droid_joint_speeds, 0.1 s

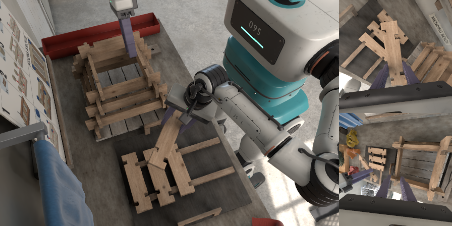R joints 129 54 -113 101 -53 77 52, 451 -189 1102, 6 38 -92, -15 -91 -38, 34. L joints 94 36 -86 117 85 -78 -57, 434 49 987, 22 -25 -94, 62 -71 33, 49. Torso joints 364. Base. Camera 658 411 1709, -27 -47 -84, -87 49 1

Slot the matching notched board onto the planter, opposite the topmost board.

[-0.14, 0.06, 0.17, 0.25, 0.15, -0.48, 0.18, 0.73, -0.10, 0.22, 0.35, 0.02, 0.41, 0.33, -1.15, 0.69, 0.001, 0.000, 0.000, 0.00]
